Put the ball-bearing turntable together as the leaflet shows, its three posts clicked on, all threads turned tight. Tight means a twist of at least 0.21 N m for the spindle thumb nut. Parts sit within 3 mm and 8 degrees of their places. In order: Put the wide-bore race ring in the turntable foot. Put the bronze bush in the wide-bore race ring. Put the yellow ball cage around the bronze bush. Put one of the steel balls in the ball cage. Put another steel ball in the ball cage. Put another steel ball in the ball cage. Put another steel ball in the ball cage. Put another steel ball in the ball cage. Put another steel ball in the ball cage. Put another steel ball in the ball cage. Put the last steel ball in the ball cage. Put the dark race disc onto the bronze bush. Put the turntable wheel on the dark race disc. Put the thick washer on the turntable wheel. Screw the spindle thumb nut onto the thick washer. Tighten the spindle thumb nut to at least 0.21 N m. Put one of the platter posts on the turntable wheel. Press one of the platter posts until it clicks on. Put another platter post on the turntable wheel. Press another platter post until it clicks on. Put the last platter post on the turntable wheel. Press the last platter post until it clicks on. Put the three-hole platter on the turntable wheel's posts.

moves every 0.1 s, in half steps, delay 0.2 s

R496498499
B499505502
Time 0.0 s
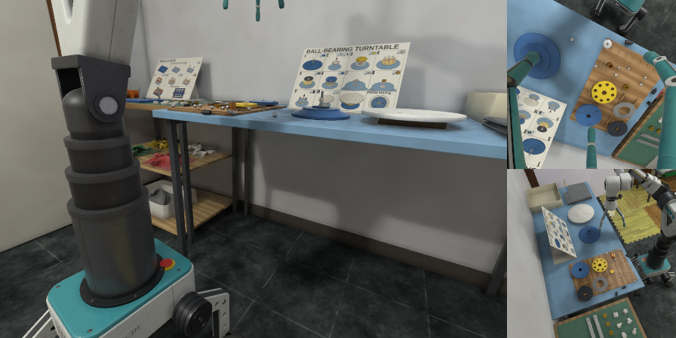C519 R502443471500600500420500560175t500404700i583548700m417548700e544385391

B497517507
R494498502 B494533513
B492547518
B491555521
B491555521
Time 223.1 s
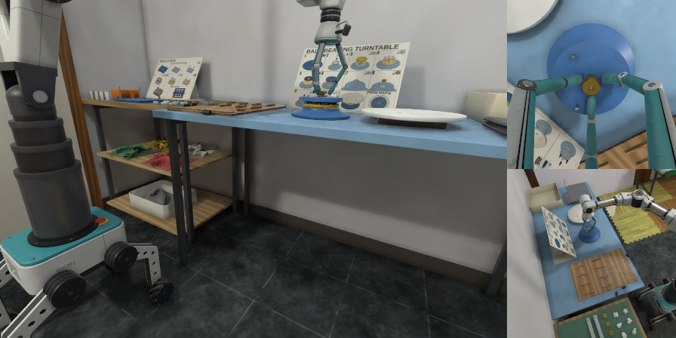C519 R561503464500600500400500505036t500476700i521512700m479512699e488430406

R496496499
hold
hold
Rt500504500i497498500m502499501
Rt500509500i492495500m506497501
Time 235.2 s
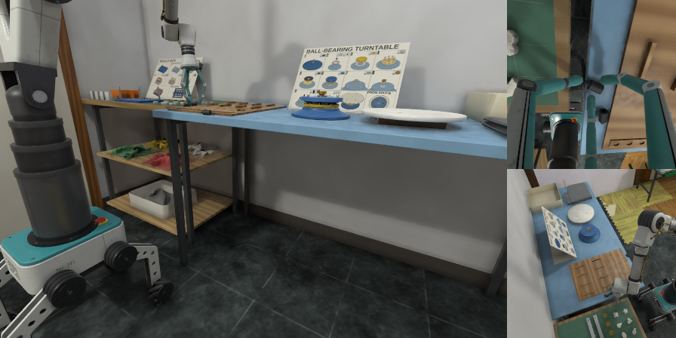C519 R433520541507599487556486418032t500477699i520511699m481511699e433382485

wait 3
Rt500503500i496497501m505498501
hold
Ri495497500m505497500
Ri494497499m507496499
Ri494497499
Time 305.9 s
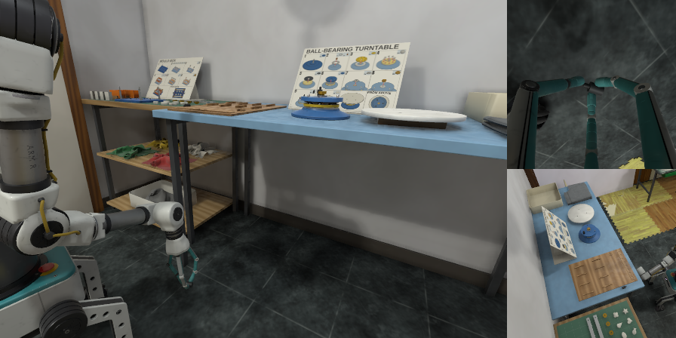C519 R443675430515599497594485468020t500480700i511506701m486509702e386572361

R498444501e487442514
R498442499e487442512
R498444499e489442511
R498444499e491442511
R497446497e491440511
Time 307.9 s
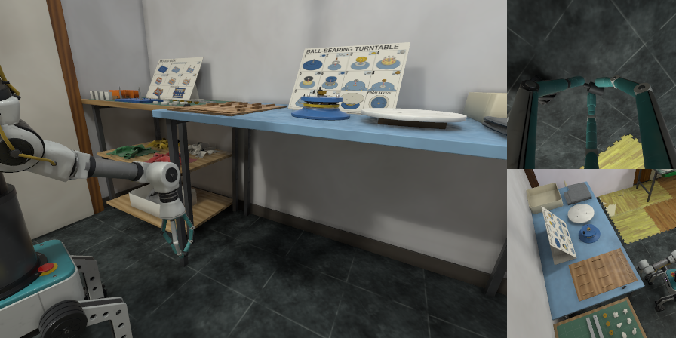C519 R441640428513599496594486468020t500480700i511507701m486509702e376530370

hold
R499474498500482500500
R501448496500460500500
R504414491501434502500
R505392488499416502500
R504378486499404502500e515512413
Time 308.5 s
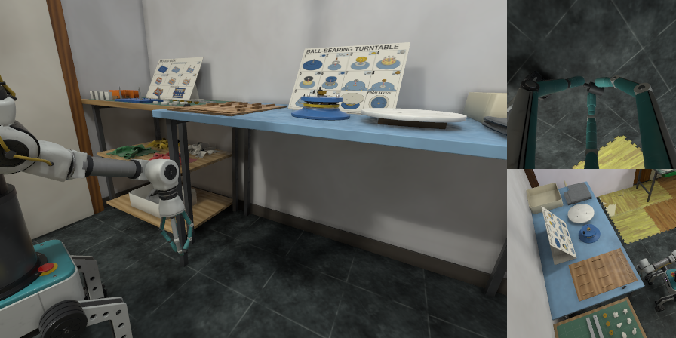C519 R441636428513599497597486479020t500480700i511507701m486509702e375530368

R503372487499398502500
R504370484499396504500
R504368486497396505500
R506368486497396505500
R508368485497396503500
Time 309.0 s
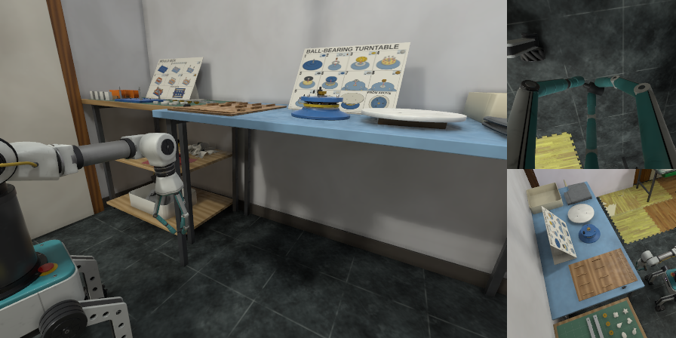C519 R442613425511599505590488542020t500480700i511507701m485509702e377532352

R510368485497396503500
R512366484496394501500
R514366484496394501500
R516364483496396501500
R519364484496396501500e640466473
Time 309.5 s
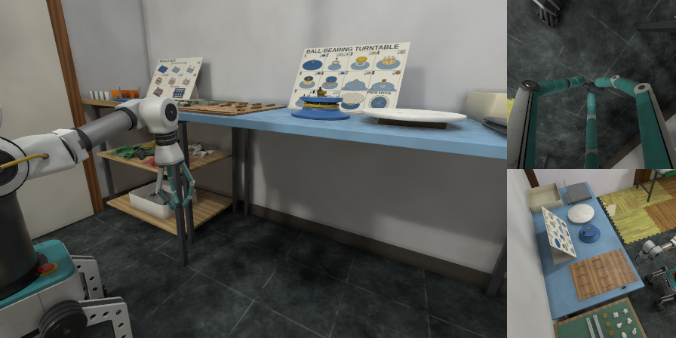C519 R444588423505599509542490590020t500480700i511507701m485509702e393532340

R519362486494396502500e678442467
R520364488494396502500e713410459
R520366488494396502500e731376456
R520368488496396501500e726348462
R520370490496396501500e708328471
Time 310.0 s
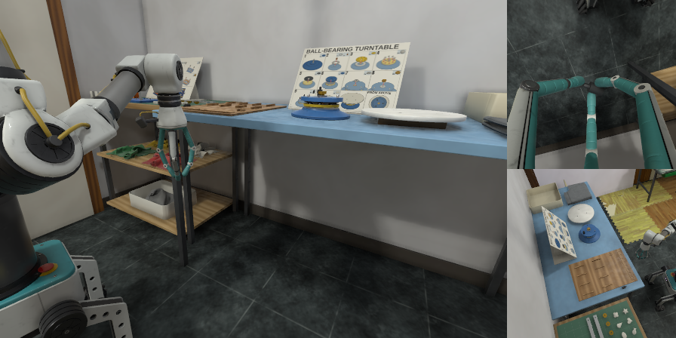C519 R447562420500600508473493596020t500480700i511507701m485508702e422524333

R520372490496396501500e684316482
R521372492496398499500e657310491
R521372494498398501500e628312497
R524372497498398501500e598330502
R527376501498398501500e572352507
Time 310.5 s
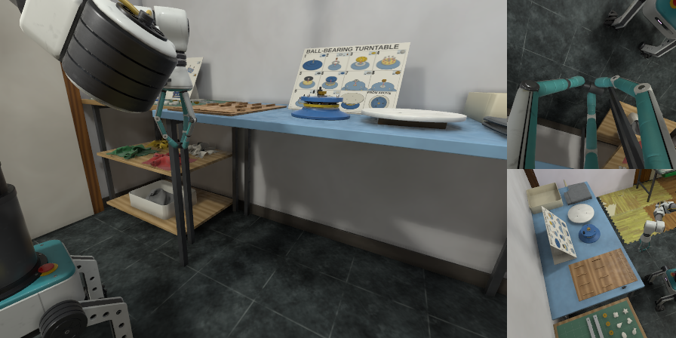C519 R451537418498600503416496555020t500480700i511507701m485508702e462493329

R530380504498398501500e553378512
R536380511499396498500e542388515
R542380515499396498500e536390517
R549382520501396498500e529396515
R555386524501396498500e523402516
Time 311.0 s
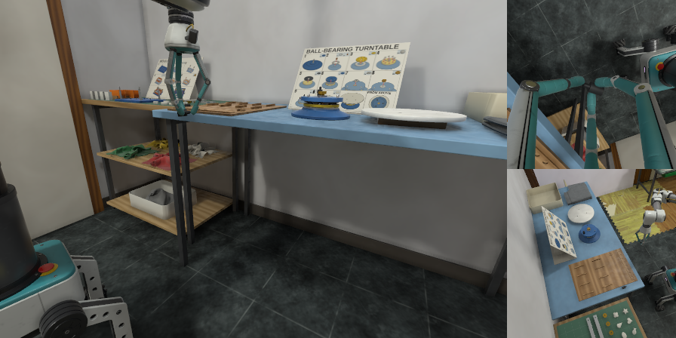C519 R457514418498600500401498488020t500480700i511507701m485508702e477465331

R559394525502398499500e517410516
R559400527501400498500e513424517
R555410526501410498500e509432518
R548424522501422498500e506444515
R536442517501440498500e503456512
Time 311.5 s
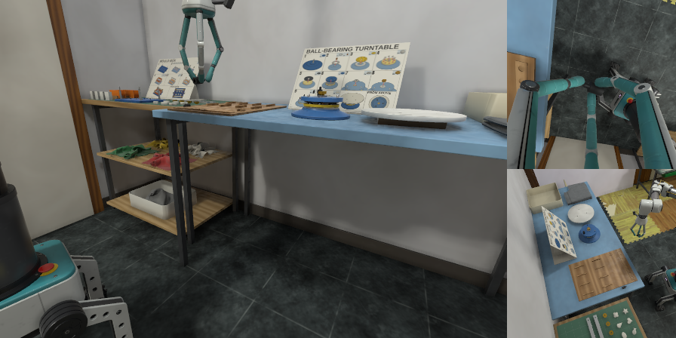C519 R468494423499600499431499428020t500480700i511507701m485508702e482446336

R524458512501458498500e502470506
R510474507501476498500e501482502
R504486505
hold
hold
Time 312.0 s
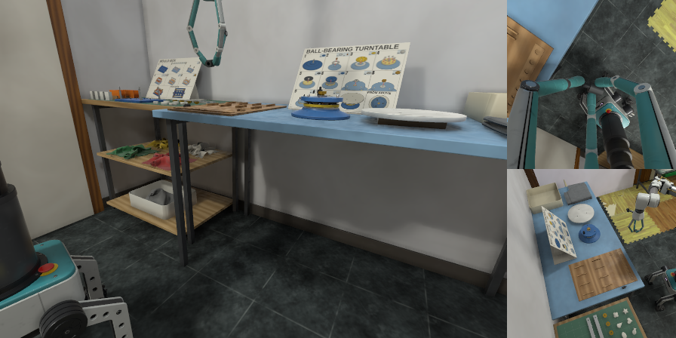C519 R475484426500600500459500409020t500480700i511507701m485508702e483437339

R498498501500500500500
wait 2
B505495503
B513487507
B522477513
R505502496 B530469517
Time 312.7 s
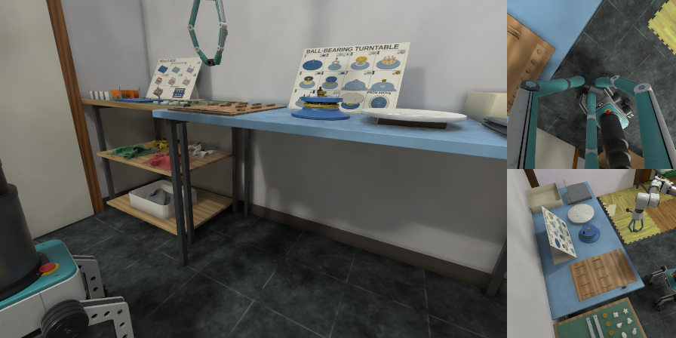C519 R475484427501600500460500408020t500480700i511507701m485508702e484437339

B538462521
B544457524
B547455527
B548454528
B548455527
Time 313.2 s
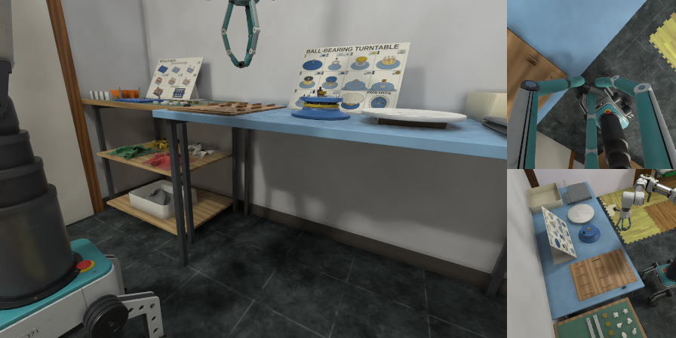C519 R498484438500600500467500406020t500480700i511507701m485508702e508437349

B545458525
B539463522
B532469518
B524477514
B515485509
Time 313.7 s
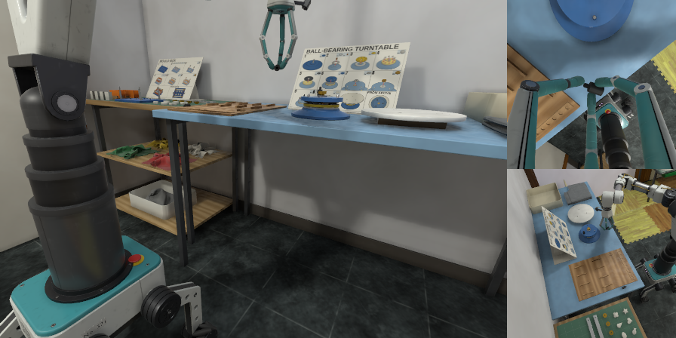C519 R523484455500600500476500403020t500480700i511507701m485508702e542437368

hold
hold
hold
hold
hold
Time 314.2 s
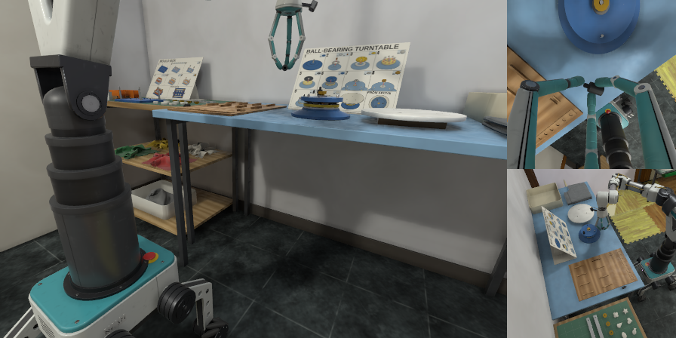C519 R527484459500600500478500403020t500480700i511507701m485508702e552437376

hold
hold
hold
hold
hold
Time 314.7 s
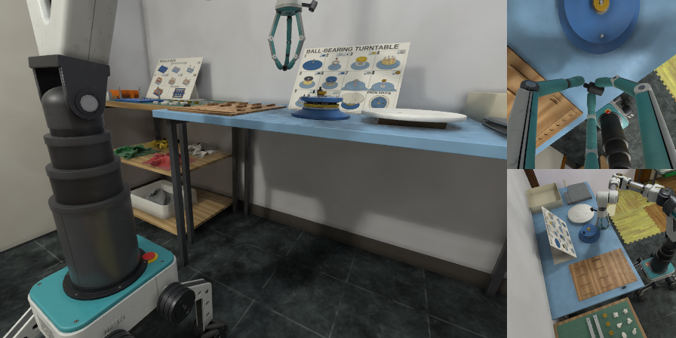C519 R528484459500600500478500403020t500480700i511507701m485508702e552437374

R509500493520500498500
R520504488544500494500
R533506478568500491500
R541508474584498489500
R545510475590498489500
R545512477592498489500
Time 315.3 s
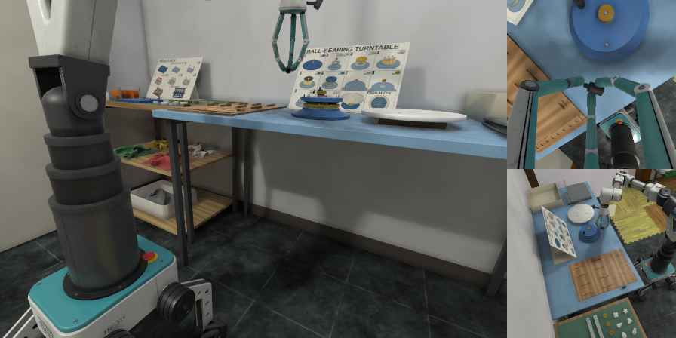C519 R532485459503597523477523405020t500480700i511507701m485508702e552438361

R550512478590496489500
R561514479589492490500e396444321
R575518479587488490500e411458367
R595524478585482493500e438490418
R613532475582478496500e470514461
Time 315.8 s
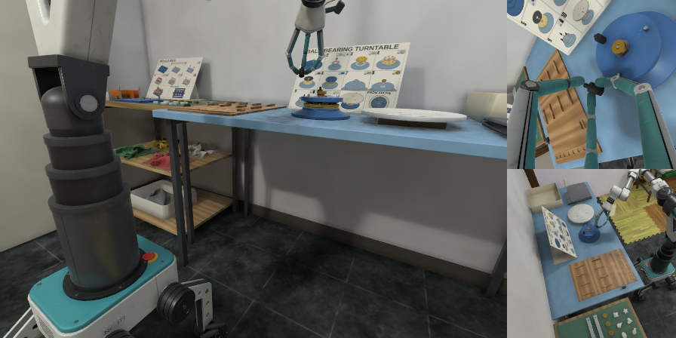C519 R543486459508567573482573434020t500480700i511507701m485508702e538433317

R619536473572470499500e510520512
R620536477561464502500e542532553
R598538479546466502500
R570546485532470503500
R541546491521480502500
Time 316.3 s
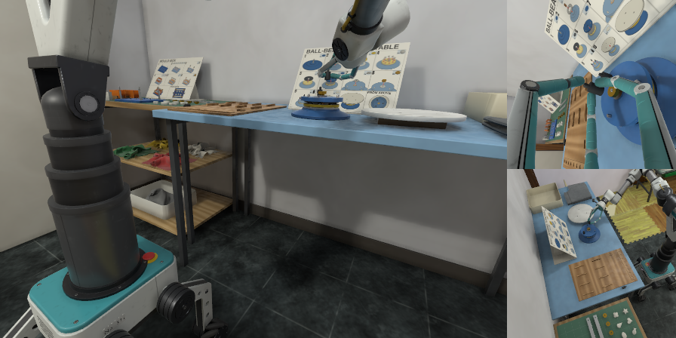C519 R565489457494524597491596475020t500480700i511507701m485508702e532433310

R522544496
R508532498
R500520500502500499500
R498506501
hold
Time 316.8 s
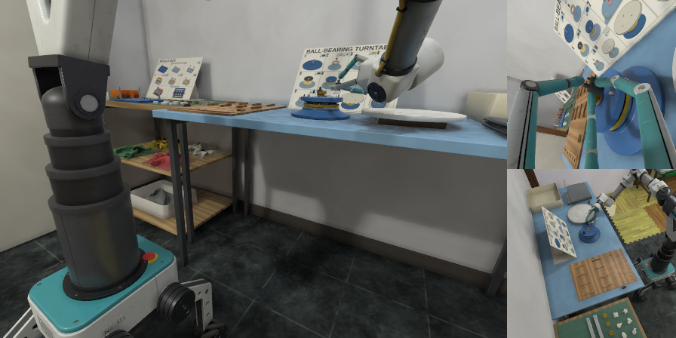C519 R572498455483513598492599486020t500480700i511507701m485508702e539439320

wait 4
R496496499
hold
hold
hold
R498498499
R499502496
R499506496499500498500
R499508496
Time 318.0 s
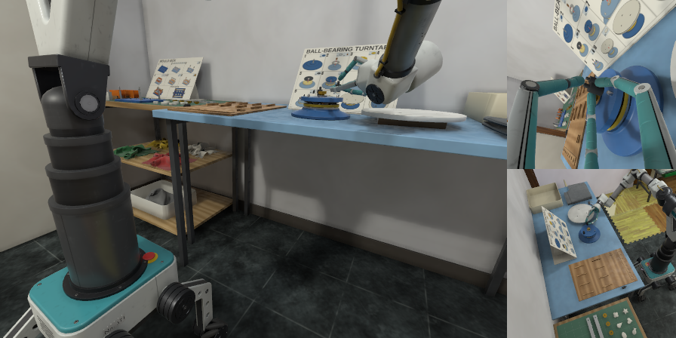C519 R572498455483512598492599486020t500480700i511507701m485508702e540440320

R499508498
R499508498
R499506498
R498508499
R498506499
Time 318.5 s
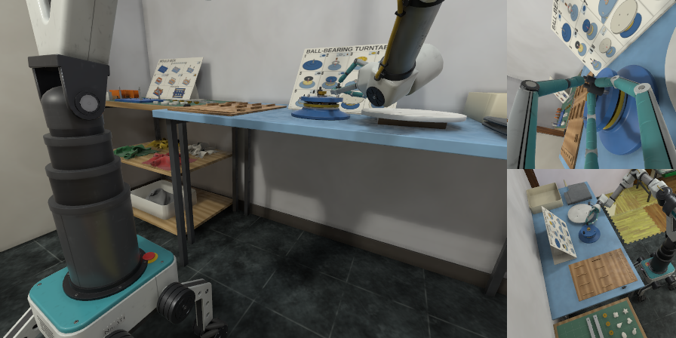C519 R573500455483513598493599486020t500480700i511507701m485508702e540440321

hold
hold
hold
Rt500498500i506503500m498501500
Ri505503499m496502500
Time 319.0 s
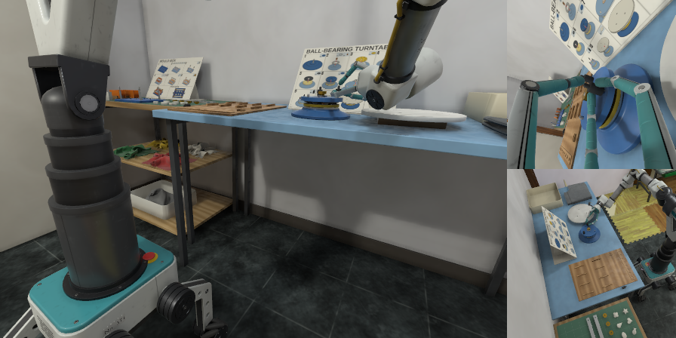C519 R573502455483513598493599486020t500480700i511507701m485508702e540440322

Rt500498500m495503500
Ri505503500
Ri503502500m499501499
Rm500500498
hold
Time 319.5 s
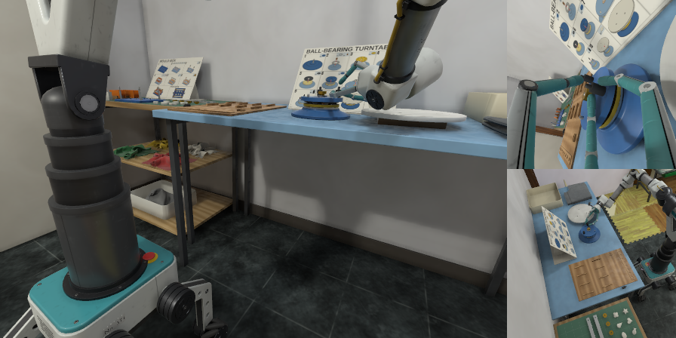C519 R573502455483513598493599486030t500478700i517510700m481511702e540440322

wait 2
R500488485i501500500
R501476473498500499500
R500458469489504499500
R495444476477508498500
R490448488462514498500
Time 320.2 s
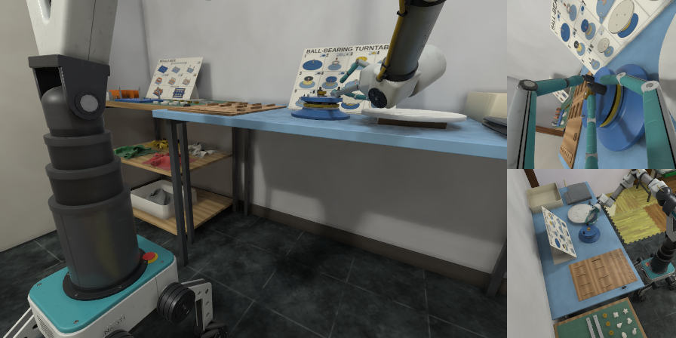C519 R573500452483514598493599485032t500478700i519511700m481511700e539440320

R489460497449518496500
R488472501443520495500
R491478505445520495500
R491482507448520498500
R492484508450518499500
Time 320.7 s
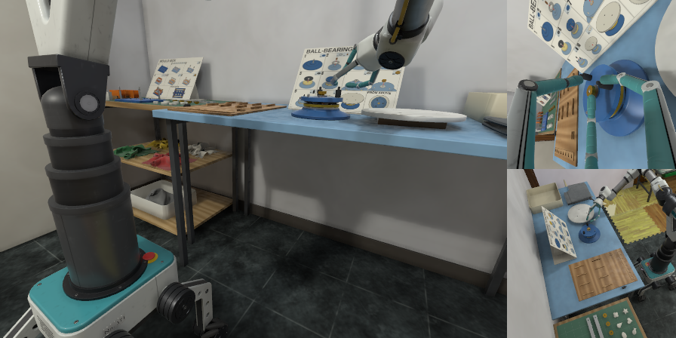C519 R572494450493541591492591459032t500478700i520511700m481511700e534432312

R492488508452516501500
R494490508456516500500e523468544
R493492506461514501500e521482540
R495492505465514501500e523500537
R495492505468512503500e523508539
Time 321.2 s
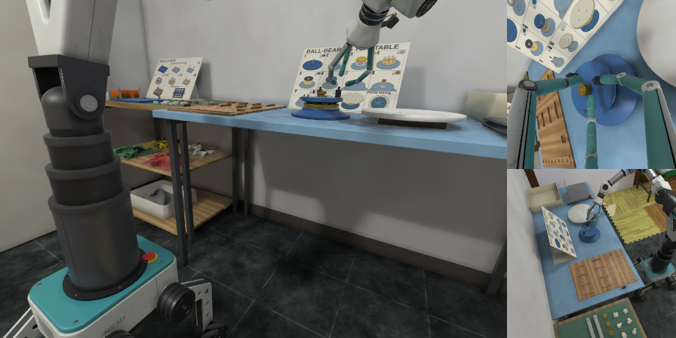C519 R571494451503567574486574434032t500478700i520511700m481511700e536421316

R497490505468512503500
R499490502468512503500
R499488504466514503500e520448565
R496488507458516507500e513382600
R491486513453518509500e506350633
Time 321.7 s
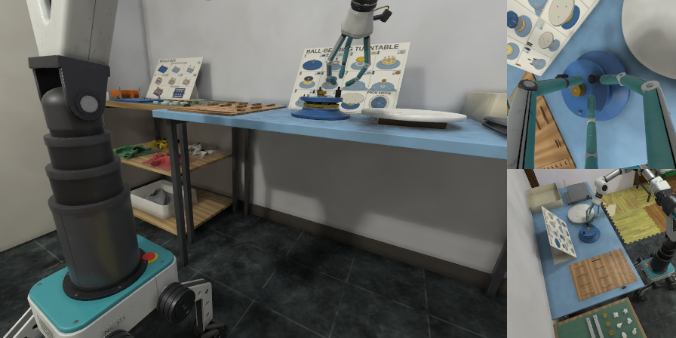C519 R571494451507582557479557420032t500478700i520511700m481511700e540420324

R487490520445518511500e500354662
R488492522440520515500
R489492522436522516500
R489492520444520516500
R490494517456516512500
